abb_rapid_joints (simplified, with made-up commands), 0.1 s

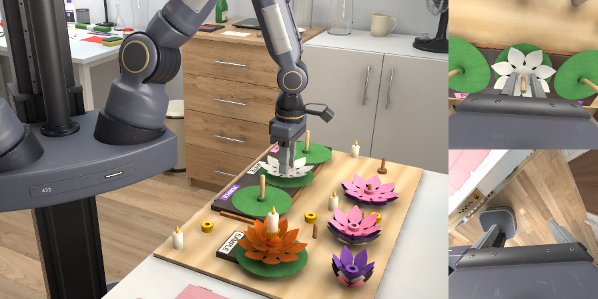R joints 9 8 -10 96 -19 70 -14, 395 -392 283, 0 0 -100, 0 -100 0, 110. L joints 33 25 -26 121 -1 20 -22, 243 464 48, 0 0 -100, 53 -85 0, 30. Torso joints 512. Base. Camera 1106 -193 585, -79 44 -42, 49 87 0
T_ROB_R: MoveAbsJ [9.0,8.4,-10.3,96.0,-18.6,69.9,-13.6], v10, fine, tool0;
T_ROB_R: g_MoveTo 110.0;
T_ROB_L: MoveAbsJ [32.8,24.7,-26.2,120.8,-1.5,20.2,-21.9], v10, fine, tool0;
T_ROB_L: g_MoveTo 29.9;
Set_torso [511.7];
Set_base [0.0,0.0,0.0];

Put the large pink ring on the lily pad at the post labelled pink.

T_ROB_L: MoveAbsJ [29.3,21.1,-28.5,120.1,-3.5,24.9,-20.2], v150, fine, tool0;
T_ROB_L: g_MoveTo 32.9;
